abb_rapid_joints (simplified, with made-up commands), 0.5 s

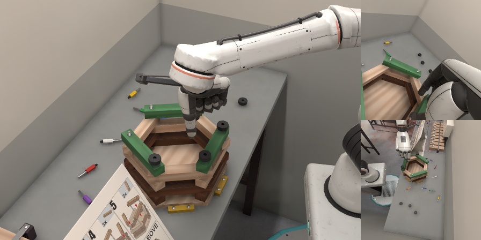R joints -20 3 97 -72 117 76, 516 32 227, -1 1 -100, -5 -100 -1, 26, tips 20 33 177, 22 99 178, 9 62 103, -14 57 90, -31 57 81. Torso joints 404. Base. Camera 424 879 969, 11 -75 -65, -99 -15 0
MoveAbsJ [-20.3,3.4,97.0,-72.4,116.9,75.5], v10, fine, tool0;
g_MoveTo 26.1;
Set_thumb [20.5,33.1,176.8];
Set_index [21.6,99.4,177.9];
Set_middle [8.7,61.5,103.1];
Set_ring [-14.1,57.2,90.2];
Set_little [-30.8,56.5,81.3];
Set_torso [404.5];
Set_base [0.0,0.0,0.0];

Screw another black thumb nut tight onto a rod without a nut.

MoveAbsJ [0.6,-8.9,111.1,-54.6,70.5,49.5], v300, fine, tool0;
g_MoveTo 26.0;
Set_thumb [20.7,33.2,176.9];
Set_index [21.1,99.0,177.9];
Set_middle [8.7,61.8,105.1];
Set_ring [-14.1,57.2,93.2];
Set_little [-30.1,55.8,84.3];
Set_base [-0.1,0.1,0.0];
